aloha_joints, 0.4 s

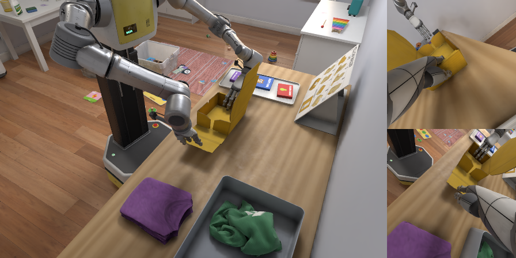R joints 86 56 -104 87 116 -54 -67, 660 -294 890, 8 -37 -93, -21 90 -38, 38, tips 30 105 101, 29 152 109, 5 166 110, -19 154 109. L joints 21 49 -32 102 87 -63 -54, 547 238 775, 2 -14 -99, -13 98 -14, 38, tips 26 -89 116, 34 -138 119, 6 -149 126, -23 -140 121. Torso joints 749. Base. Camera 1130 -756 1633, -48 55 -68, 75 66 0
[0.373, 0.849, -0.551, 1.781, 1.525, -1.095, -0.949, 0.37, 0.026, -0.089, 0.116, 0.034, -0.138, 0.119, 0.006, -0.149, 0.126, -0.023, -0.140, 0.121, 1.508, 0.969, -1.817, 1.522, 2.028, -0.942, -1.165, 0.37, 0.030, 0.105, 0.101, 0.029, 0.152, 0.109, 0.005, 0.166, 0.110, -0.019, 0.154, 0.109, 0.749, 0.000, 0.000, 0.000]

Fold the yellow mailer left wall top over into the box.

[0.374, 0.852, -0.550, 1.790, 1.523, -1.096, -0.941, 0.49, 0.026, -0.088, 0.115, 0.036, -0.154, 0.106, 0.006, -0.162, 0.115, -0.024, -0.153, 0.109, 1.508, 0.969, -1.817, 1.522, 2.028, -0.942, -1.164, 0.37, 0.031, 0.105, 0.101, 0.028, 0.154, 0.105, 0.005, 0.166, 0.110, -0.019, 0.157, 0.104, 0.749, 0.000, 0.000, 0.000]
